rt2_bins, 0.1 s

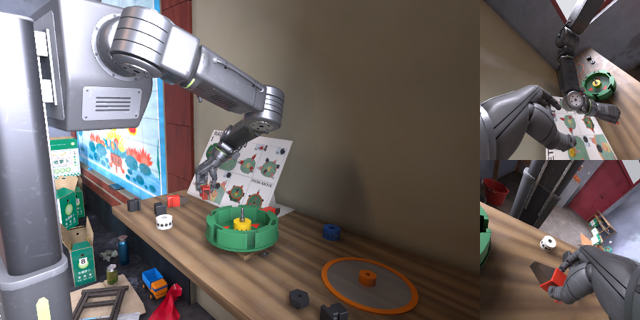R 399 25 97, 1 0 -100, -85 52 -1, 11, tips 13 22 104, 13 55 106, 6 37 56, -8 34 51, -17 33 46. L 470 99 399, 0 0 -100, -17 99 0, 33, tips 12 -7 104, 12 -70 105, 5 -36 62, -8 -34 55, -18 -33 50. Base. Camera -192 -699 407, 71 67 -21, 69 -72 2

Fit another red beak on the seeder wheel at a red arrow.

0 117 111 131 128 128 127 255 128 128 128 128 128 128 128 128 128 128 128 128 128 128 128 128 128 128 128 128 128 150 128 128 128 128 128 128 128 128 128 128 128 128 128 128 128 128 128 128
